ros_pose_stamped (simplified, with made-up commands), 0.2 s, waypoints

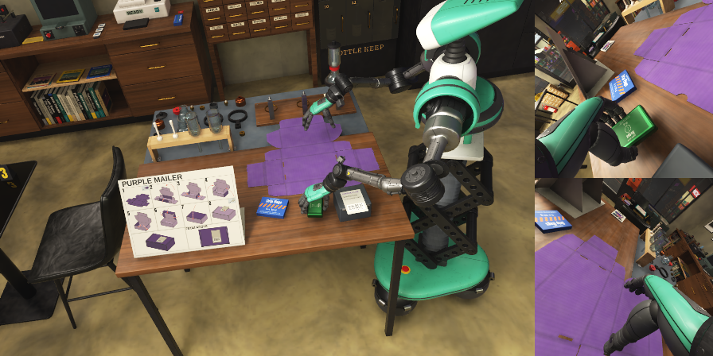R 508 -15 940, 0 0 -100, 96 27 0, 96, tips 15 -12 123, 21 106 124, 4 106 125, -13 107 122, -28 104 102. L 432 360 846, 2 4 -100, -99 -14 -3, 54, tips 15 -13 125, 21 -82 126, 4 -81 125, -13 -80 122, -28 -90 109. Base. Camera 82 1451 2069, 32 -66 -67, -94 -33 -12
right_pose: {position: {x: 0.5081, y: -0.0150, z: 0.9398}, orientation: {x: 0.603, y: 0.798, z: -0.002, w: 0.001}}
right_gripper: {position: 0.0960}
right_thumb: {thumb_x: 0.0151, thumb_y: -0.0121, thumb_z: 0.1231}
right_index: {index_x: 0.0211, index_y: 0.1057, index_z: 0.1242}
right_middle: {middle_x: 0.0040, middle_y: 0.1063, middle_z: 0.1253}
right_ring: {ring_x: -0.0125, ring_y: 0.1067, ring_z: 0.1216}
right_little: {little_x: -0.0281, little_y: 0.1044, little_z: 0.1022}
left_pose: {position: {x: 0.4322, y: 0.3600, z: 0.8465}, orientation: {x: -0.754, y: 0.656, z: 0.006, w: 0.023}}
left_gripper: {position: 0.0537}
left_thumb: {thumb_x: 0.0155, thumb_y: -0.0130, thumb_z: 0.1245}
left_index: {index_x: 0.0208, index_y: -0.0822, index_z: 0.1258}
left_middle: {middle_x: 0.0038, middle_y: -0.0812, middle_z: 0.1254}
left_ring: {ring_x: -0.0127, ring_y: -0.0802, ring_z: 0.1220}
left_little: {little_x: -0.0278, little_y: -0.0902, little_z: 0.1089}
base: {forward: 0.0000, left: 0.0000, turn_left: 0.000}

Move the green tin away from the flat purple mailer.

right_pose: {position: {x: 0.5066, y: 0.0107, z: 0.9194}, orientation: {x: 0.606, y: 0.795, z: -0.002, w: 0.001}}
right_thumb: {thumb_x: 0.0149, thumb_y: -0.0120, thumb_z: 0.1231}
right_ring: {ring_x: -0.0126, ring_y: 0.1067, ring_z: 0.1216}
right_little: {little_x: -0.0282, little_y: 0.1043, little_z: 0.1022}
left_pose: {position: {x: 0.4216, y: 0.4009, z: 0.8441}, orientation: {x: -0.746, y: 0.666, z: 0.006, w: 0.023}}
left_gripper: {position: 0.0387}
left_thumb: {thumb_x: 0.0152, thumb_y: -0.0241, thumb_z: 0.1234}
left_index: {index_x: 0.0208, index_y: -0.0759, index_z: 0.1255}
left_middle: {middle_x: 0.0039, middle_y: -0.0768, middle_z: 0.1246}
left_ring: {ring_x: -0.0124, ring_y: -0.0781, ring_z: 0.1219}
left_little: {little_x: -0.0278, little_y: -0.0904, little_z: 0.1090}
base: {forward: -0.0001, left: 0.0000, turn_left: 0.000}
